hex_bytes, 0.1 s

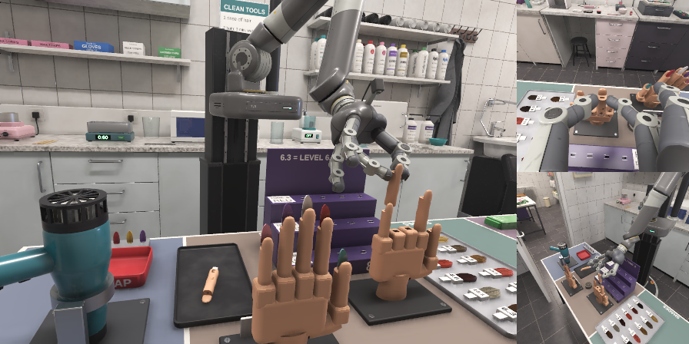R 240 101 506, 23 52 -82, -96 0 -27, 11, tips 0 -19 176, 30 94 176, 0 15 178, -30 95 177. Camera 342, 1 22 97, 100 -5 0

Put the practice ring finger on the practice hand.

7FB7F88597FF8317FEFFB800800800800800800800800800800800800
